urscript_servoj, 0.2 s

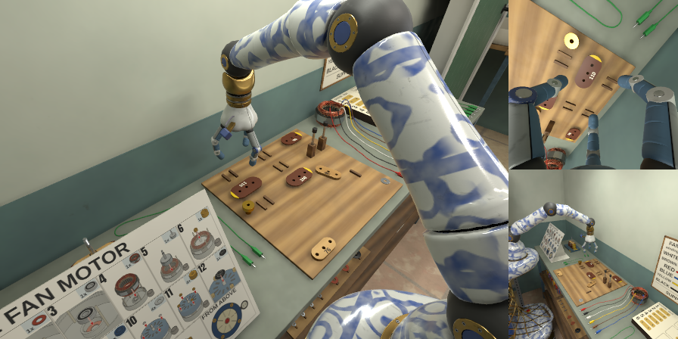R joints 33 52 15 68 -12 62 -7, 591 -250 156, 1 1 -100, 98 -20 1, 84, tips 0 -50 146, 43 25 146, -43 25 147. Torso joints 585. Base. Camera 201 234 632, 44 -62 -65, -81 -58 0
servoj([0.5844, 0.9007, 0.2534, 1.1806, -0.2072, 1.0818, -0.1210])
rq_move(105)
set_thumb([0.000, -0.050, 0.146])
set_index([0.043, 0.025, 0.146])
set_middle([-0.043, 0.025, 0.147])
set_torso([0.585])
set_base([0.000, 0.000, 0.0000])

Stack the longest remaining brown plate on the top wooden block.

servoj([0.5934, 0.9879, 0.2338, 1.1797, -0.2195, 0.9896, -0.1367])
rq_move(103)
set_thumb([0.000, -0.051, 0.146])
set_middle([-0.044, 0.025, 0.147])
